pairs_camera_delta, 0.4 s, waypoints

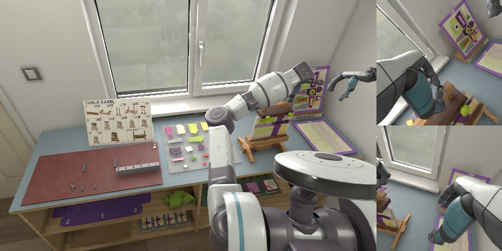R 817 -181 1242, -35 73 59, -13 -66 74, 76, tips 21 10 153, 30 106 155, 6 106 154. L 563 -151 1272, -3 74 68, -19 66 -73, 4, tips 24 -39 134, 27 -73 136, 9 -54 85. Base. Camera 1112, 2 -75 -67

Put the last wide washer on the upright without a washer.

R: position x=+0 y=+1 z=+0 rotation rx=-0.2 ry=+0.0 rz=-0.2 grip=-1 thumb thumb_x=+0 thumb_y=+0 thumb_z=+0 index index_x=+0 index_y=+0 index_z=+0 middle middle_x=+0 middle_y=+0 middle_z=+0 | L: position x=+0 y=+4 z=+4 grip=-4 thumb thumb_x=+0 thumb_y=-2 thumb_z=-1 index index_x=+0 index_y=+3 index_z=-1 middle middle_x=+0 middle_y=+0 middle_z=+0 | base forward=+0 left=+0 turn_left=+0.0
